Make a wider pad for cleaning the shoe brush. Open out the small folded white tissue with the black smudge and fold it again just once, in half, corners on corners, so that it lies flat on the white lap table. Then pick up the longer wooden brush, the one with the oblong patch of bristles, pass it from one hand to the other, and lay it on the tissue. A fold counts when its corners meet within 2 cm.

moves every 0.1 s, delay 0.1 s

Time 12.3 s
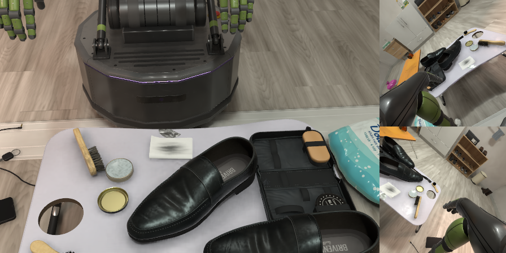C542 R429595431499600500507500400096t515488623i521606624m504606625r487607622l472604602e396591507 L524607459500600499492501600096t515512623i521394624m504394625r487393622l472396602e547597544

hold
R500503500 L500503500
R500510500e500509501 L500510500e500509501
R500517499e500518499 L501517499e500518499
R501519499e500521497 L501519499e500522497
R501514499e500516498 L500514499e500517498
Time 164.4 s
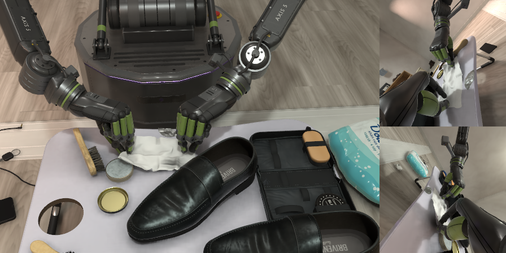C542 R469653401527588461596472503000t514542624i516555626m506545563r490543556l478542551e402585475 L503651400480589460582538543000t515462624i516444626m506456575r490460566l478461560e570576479

R497499500
hold
hold
hold
hold
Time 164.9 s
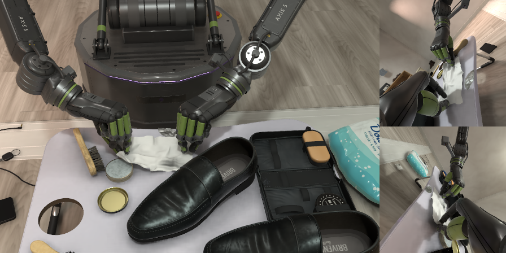C542 R469653401527588461596472503000t514542624i516555626m506545563r490543556l478542551e402585475 L503651400480589460582538543000t515462624i516444626m506456575r490460566l478461560e570576479

hold
hold
hold
hold
hold
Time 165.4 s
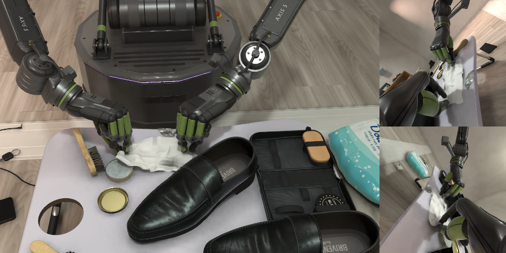C542 R469653401527588461596472503000t514542624i516555626m506545563r490543556l478542551e402585475 L503651400480589460582538543000t515462624i516444626m506456575r490460566l478461560e570576479

hold
hold
hold
hold
hold
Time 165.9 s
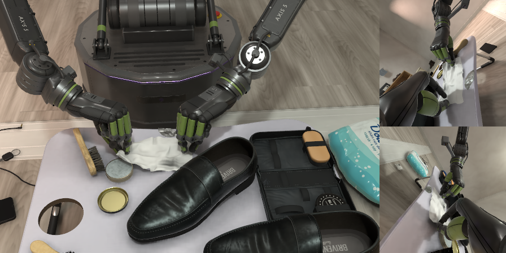C542 R469653401527588461596472503000t514542624i516555626m506545563r490543556l478542551e402585475 L503651400480589460582538543000t515462624i516444626m506456575r490460566l478461560e570576479

Lt500504501
hold
hold
hold
hold
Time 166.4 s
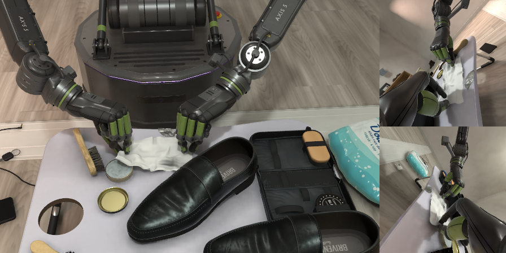C542 R469653401527588461596472503000t514542624i516555626m506545563r490543556l478542551e402585475 L503651400480589460582538543000t515462624i516444626m506456575r490460566l478461560e570576479

hold
hold
hold
hold
hold
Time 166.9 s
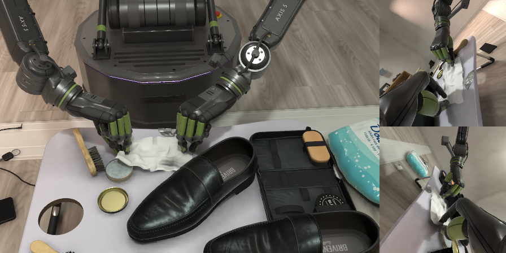C542 R469653401527588461596472503000t514542624i516555626m506545563r490543556l478542551e402585475 L503651400479589460582538543000t515462624i516444626m506456575r490460566l478461560e570576479

hold
hold
Lt501504501
hold
hold
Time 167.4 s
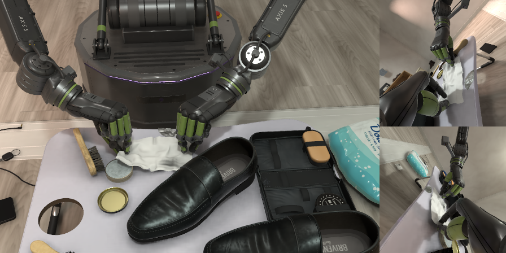C542 R469653401527588461596472503000t514542624i516555626m506545563r490543556l478542551e402585475 L503651400479589460582538543000t515462624i516444626m506456575r490460566l478461560e570576479

hold
hold
hold
hold
hold
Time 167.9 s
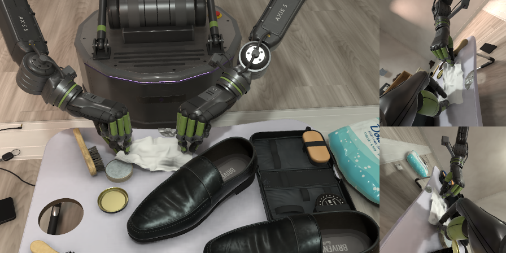C542 R469653401527588461596472503000t514542624i516555626m506545563r490543556l478542551e402585475 L503651400479589460582538543000t515462624i516444626m506456575r490460566l478461560e570576479

hold
hold
R500498500
R501490500500500501500
R504482500500500502500 L501500501
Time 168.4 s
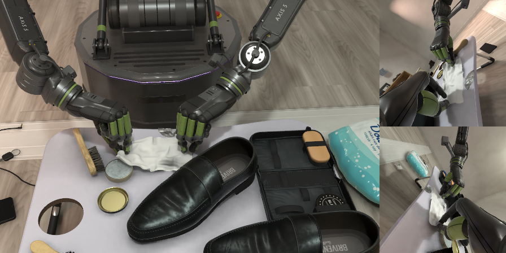C542 R469652401527588461596473503000t514542624i516555626m506545563r490543556l478542551e401584475 L503651400479589460582538543000t515463624i516444626m506456575r490460566l478461560e570576479

R507479500500500502500 L506495504501499502500
R511480501501500503500 L512490508501498505500
R515482501501500504500 L520490515501498508500t500499500
R519484502501500504500 L526493521501498510500
R521486502501501504500 L529495524501497510500t499497499
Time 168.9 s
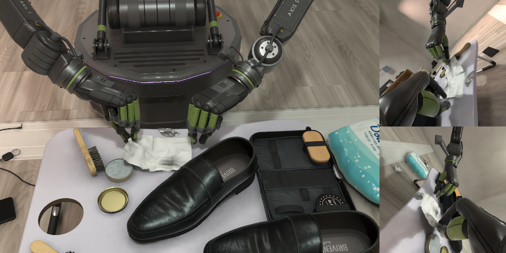C542 R474643401522590462597478503000t514542624i516555626m506545563r490543556l478542551e397579471 L510648405473588461577544546000t516465625i516444626m506456575r490460566l478461560e577576484

R522489502502501505500 L528496523502497510500
R524493502501500506500 L523497518501498508500
R525498502500500508500 L517497513501499506500
R524502503500501509500 L509498507
R522504502500501508500
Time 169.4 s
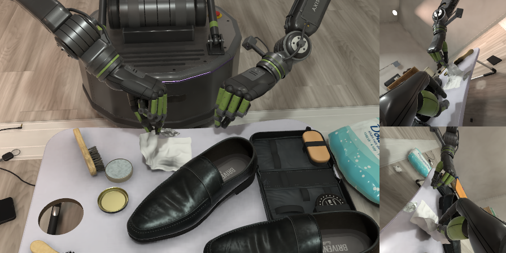C542 R488640401509593463600491502000t514542624i516555626m506545563r490543556l478542551e406572461 L522646415462584461568554550000t515463624i516444626m506456575r490460566l478461560e587577498

R520507502500501508500
R519509501500501509500
R517511502500501509500 L499499501
R514511501499501508500
R508506501499500505500
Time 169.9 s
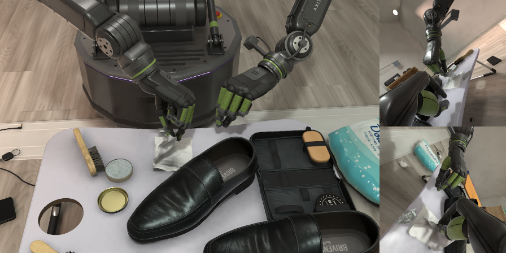C542 R497646402493593463600507500000t514543624i516555626m506545563r490543556l478542551e420572458 L522647415462584461568554550000t515463624i516444626m506456575r490460566l478461560e587577498

hold
hold
hold
hold
hold
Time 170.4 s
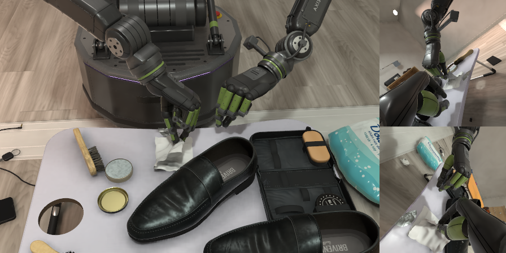C542 R498647402492592463600509500000t514543624i516555626m506545563r490543556l478542551e421571458 L522647415462584461568554550000t515463624i516444626m506456575r490460566l478461560e587577498

R500499500
hold
hold
hold
hold
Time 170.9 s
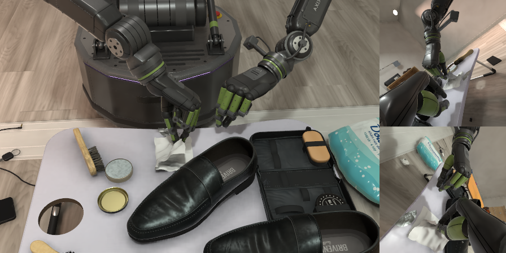C542 R498647402492592463600509500000t514543624i516555626m506545563r490543556l478542551e421572458 L522647415462584461568554550000t515463624i516444626m506456575r490460566l478461560e587577498

hold
hold
hold
hold
hold
